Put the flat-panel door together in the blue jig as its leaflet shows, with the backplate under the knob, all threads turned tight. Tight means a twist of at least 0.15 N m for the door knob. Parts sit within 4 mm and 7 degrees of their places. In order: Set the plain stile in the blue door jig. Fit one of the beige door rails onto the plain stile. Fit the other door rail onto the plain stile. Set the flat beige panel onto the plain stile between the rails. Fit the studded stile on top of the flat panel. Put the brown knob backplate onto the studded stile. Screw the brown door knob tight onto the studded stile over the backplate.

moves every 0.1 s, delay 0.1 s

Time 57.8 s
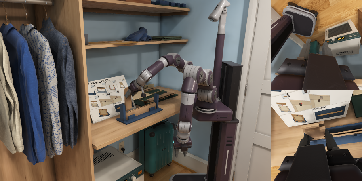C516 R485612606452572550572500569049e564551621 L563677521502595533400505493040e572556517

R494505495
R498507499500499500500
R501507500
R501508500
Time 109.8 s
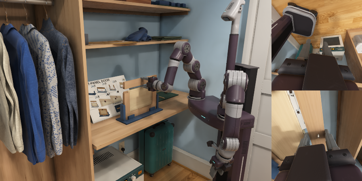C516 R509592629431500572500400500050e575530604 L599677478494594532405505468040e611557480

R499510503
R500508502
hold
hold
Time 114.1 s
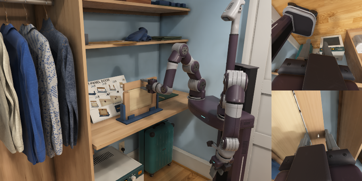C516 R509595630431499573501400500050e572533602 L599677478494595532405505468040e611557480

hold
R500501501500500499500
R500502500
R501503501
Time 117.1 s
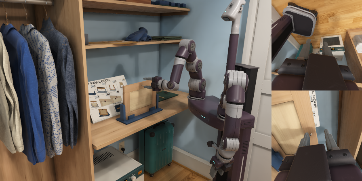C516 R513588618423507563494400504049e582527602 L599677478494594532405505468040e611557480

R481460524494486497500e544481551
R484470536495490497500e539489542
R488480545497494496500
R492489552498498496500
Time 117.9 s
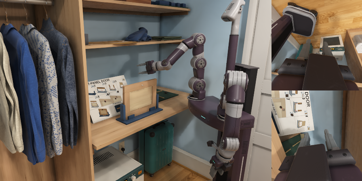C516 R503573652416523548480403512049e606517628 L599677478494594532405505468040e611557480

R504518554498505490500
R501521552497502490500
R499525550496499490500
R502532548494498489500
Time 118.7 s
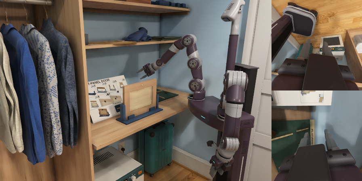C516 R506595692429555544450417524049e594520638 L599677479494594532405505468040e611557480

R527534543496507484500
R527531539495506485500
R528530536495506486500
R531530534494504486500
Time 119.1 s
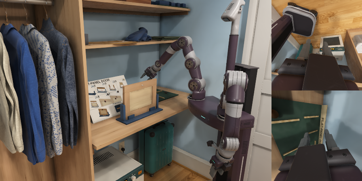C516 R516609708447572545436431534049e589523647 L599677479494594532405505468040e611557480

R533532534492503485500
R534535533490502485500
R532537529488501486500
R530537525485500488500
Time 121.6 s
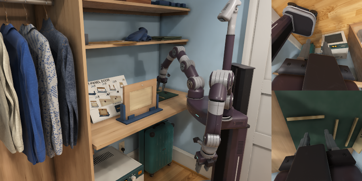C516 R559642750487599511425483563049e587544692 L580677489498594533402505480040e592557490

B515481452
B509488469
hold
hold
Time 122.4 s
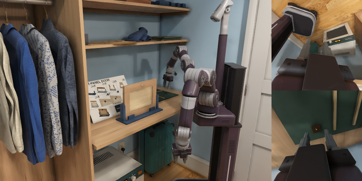C516 R575642766488599513434483573049e595544705 L558677505503595533400505494040e570557504

hold
hold
R500506501495499495500
R500514502490499490500
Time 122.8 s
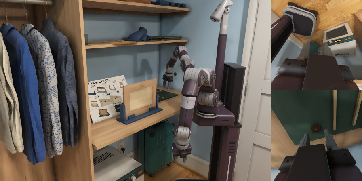C516 R575642766488599512434483573049e595544705 L558677506503595532400505494040e571557504

R500520502491500491500
R500520502494500494500
R501518500
R501515499
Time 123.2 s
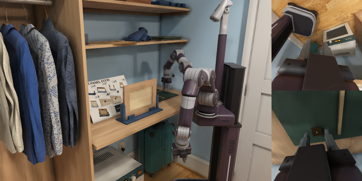C516 R574650767500600500433500574049e591554711 L558677506503595532400505494040e571557504

R501509499
R501503499
hold
hold
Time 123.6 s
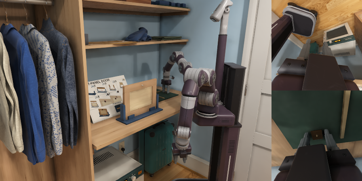C516 R575654767500600500432501574049e590557713 L558677506503595532400505494040e571557504

hold
R501499499500500500460
R500499500500500500460
R500499500500500500467
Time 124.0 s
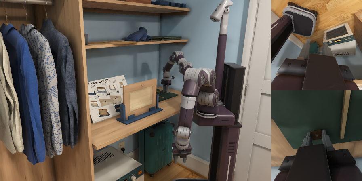C516 R575654767500600500433500574034e590557713 L558677506503595532400505494040e571557504

hold
R501499499
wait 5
R501498499
hold
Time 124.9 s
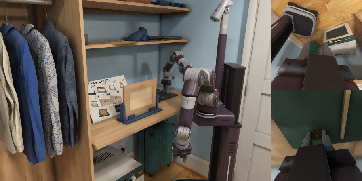C516 R575654767500600500433500574034e590557713 L558677506503595532400505494040e571557504

hold
hold
R501488499
R500476500502500502500
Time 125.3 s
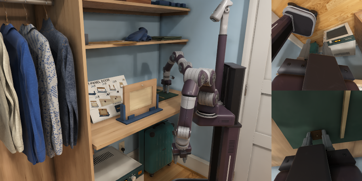C516 R575654767500600500433500574034e590556713 L558677506503595532400505494040e571557504

R497471501507500507500
R492472500512500511500
R480472495514501512500
R468471490515502511500
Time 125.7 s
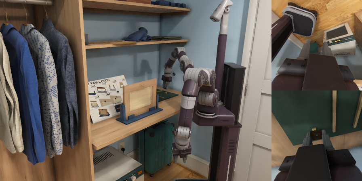C516 R572642767490599512433484573034e593547707 L558677506503595532400505494040e571557504

R461469486516504509500
R460469482516505508500
R461468479516505509500
R463468477515505510500
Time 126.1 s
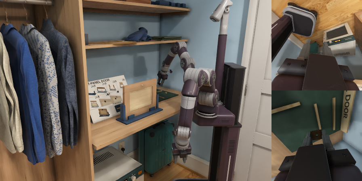C516 R556630761479591536442459570034e590535693 L558677506503595532400505494040e571557504

R462469474512503512500
R460471471509500513500
R460474469507498514500
R460475466506497514500
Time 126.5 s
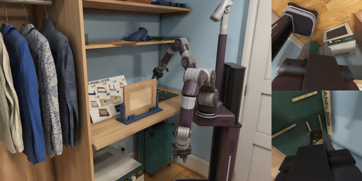C516 R539617750465578552453438563034e589527678 L558677505503595532400505494040e571557504

R461475463505496514500
R462474460505494514500
R464474458505493513500
R467474458505493512500
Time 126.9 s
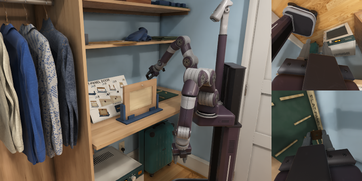C516 R524606735448565555463424554034e590523667 L558677505503595532400505494040e571557504

R472473456507495511500
R479472455509497509500
R489476453510500504500
R496480452510502501500
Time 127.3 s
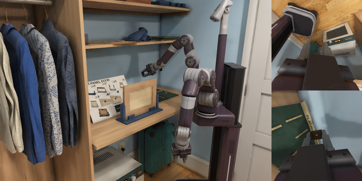C516 R513595716437550559472414543034e594520657 L558677505503595532400505494040e571557504

R495484451509499501500
R490484450507495503500
R487485449506492504500
R486485448506490505500
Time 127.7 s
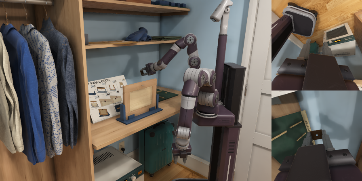C516 R510588694434540564475408531034e599518649 L558677505503595532400505494040e571557504

R487486447506489505500
R488486446505489505500
R489488446505490504500
R490489446506490504500
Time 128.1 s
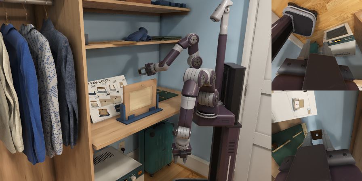C516 R505582671423529557478404519034e601518646 L558677505503595533400505494040e571557504

R492489445506490505500
R493489445505491506500
R495490445505492507500
R497491445504493507500
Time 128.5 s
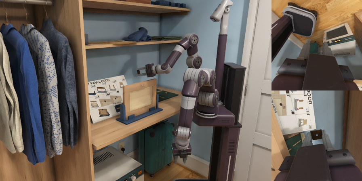C516 R502577648415518549484402509034e598519642 L558677505503595532400505494040e571557504

R500494445504495508500
R502498446504497509500
R507507450503502509500
R512518457502507508500
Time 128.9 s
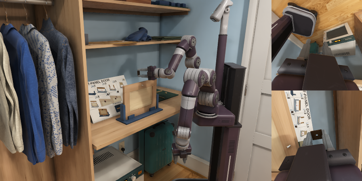C516 R503575625411505545496400503034e591521632 L558677505503595532400505494040e571557504

R516532474502513505500
R518542492502517502500
R518547507501519499500
R517544514501518497500
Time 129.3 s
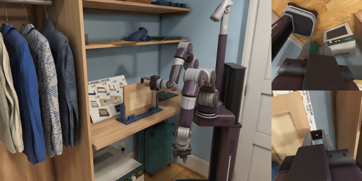C516 R510589616421498562503400500034e581532612 L558677505503595533400505494040e571557504

R512528512501512497500
R505510506500505498500
hold
R501500501
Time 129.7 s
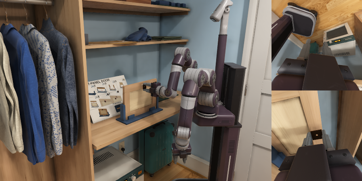C516 R513598619431500572500400500034e576540604 L558677505503595533400505494040e571557504

R501500502
R501500506
R501500512
R501500515
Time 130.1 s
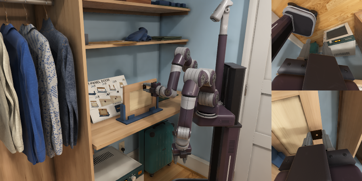C516 R513599620431500572500400500034e576539605 L558677505503594533400505494040e571557504

R500499515500499501500
R498499511
R497499508
hold
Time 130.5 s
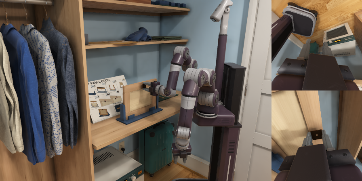C516 R513599626430499571500400500034e575538607 L558677505503594533400505494040e571557504

R500499502
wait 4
R501500502
hold
R502499502
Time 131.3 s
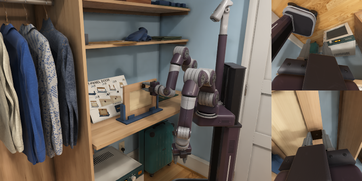C516 R512599626430499572500400500034e574538608 L558677505503594533400505494040e571557504

R502499502
hold
hold
R499499501
R498498501
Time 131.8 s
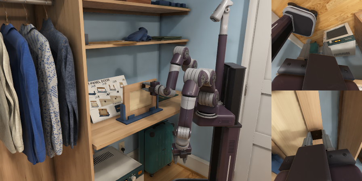C516 R512599626430499571500400500034e575538608 L558677505503594533400505494040e571557504

R498498502
R499499503
R500499503
R500499503
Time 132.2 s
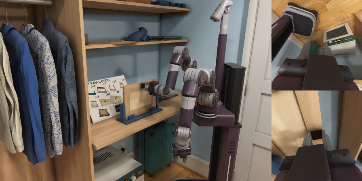C516 R511598627430499572500400500034e574538609 L558677505503594533400505494040e571557504

R499499502
R499499501
R500500502
R500500503
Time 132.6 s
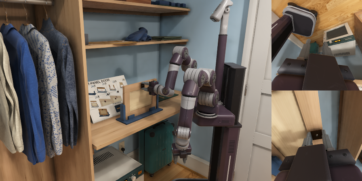C516 R510598627430499572500400500034e574538609 L558677505503594533400505494040e571557504

R498500505
R497499506
hold
hold
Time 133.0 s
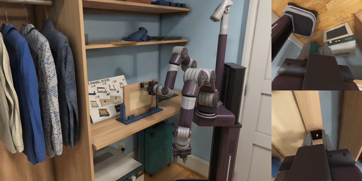C516 R509599629430499572500400500034e573538610 L558677505503594533400505494040e571557504

hold
R501499501500501500510
R501499501500501500509
hold
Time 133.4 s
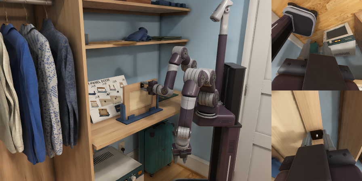C516 R509598629431499572500400499043e573538610 L558677505503594533400505494040e571557504

hold
hold
hold
hold
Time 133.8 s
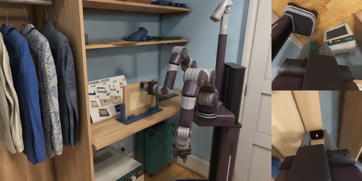C516 R509598629431499572500400499043e573538610 L558677505503594533400505494040e571557504

hold
hold
hold
hold
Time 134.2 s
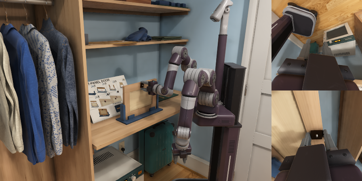C516 R509598629431499572500400499043e573538610 L558677505503594533400505494040e571557504

hold
hold
hold
hold
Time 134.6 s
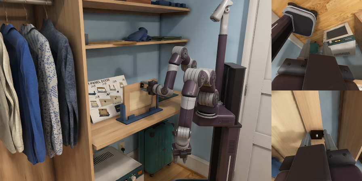C516 R509598629431499572500400499043e573538610 L558677505503594533400505494040e571557504

hold
hold
hold
hold
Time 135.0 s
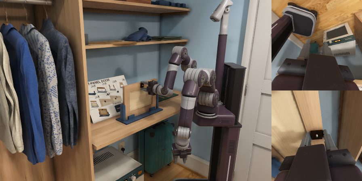C516 R509598629431499572500400499043e573538610 L558677505503594533400505494040e571557504

hold
hold
hold
hold
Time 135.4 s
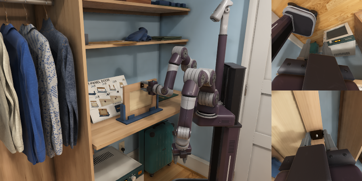C516 R509598629431499572500400499043e573538610 L558677505503594533400505494040e571557504

hold
hold
hold
hold
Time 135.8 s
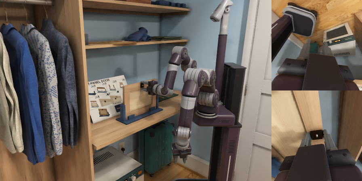C516 R509598629431499572500400499043e573538610 L558677505503594533400505494040e571557504

hold
hold
hold
hold
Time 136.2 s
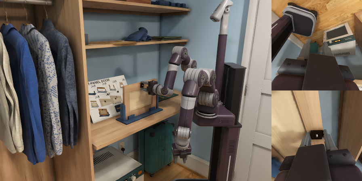C516 R509598629431499572500400499043e573538610 L558677505503594533400505494040e571557504

hold
hold
hold
hold
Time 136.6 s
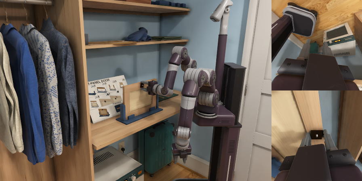C516 R509598629431499572500400499043e573538610 L558677505503594533400505494040e571557504

hold
hold
hold
hold
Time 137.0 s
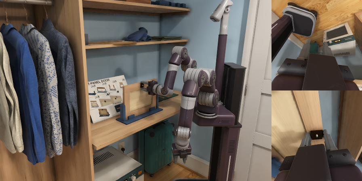C516 R509598629431499572500400499043e573538610 L558677505503594533400505494040e571557504

hold
hold
hold
hold
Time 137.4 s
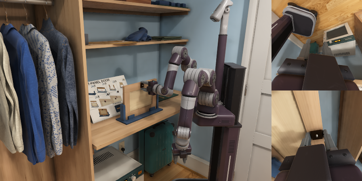C516 R509598629431499572500400499043e573538610 L558677505503594533400505494040e571557504

hold
hold
hold
R511500491
